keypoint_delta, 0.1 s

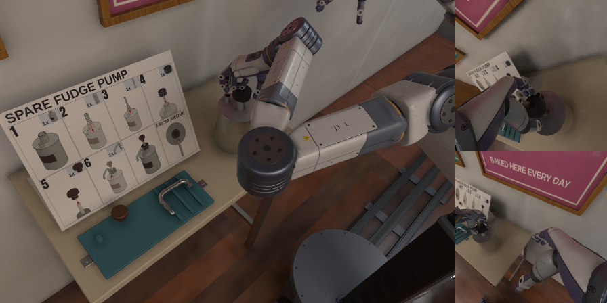R 368 440 901, -19 89 -42, -83 8 55, 96, tips 15 -12 123, 21 106 124, 4 106 125, -13 107 122, -28 104 102. L 117 591 715, 0 100 0, 95 0 -30, 62, tips 15 -8 124, 24 -85 125, 6 -86 125, -10 -40 66, -22 -39 59. Base. Camera 796, 10 76 64, 99 -13 0

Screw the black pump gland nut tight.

R500501500 L500502500504499499496499502t500500500i500500500m500500500r500500500l500500500 B500500500
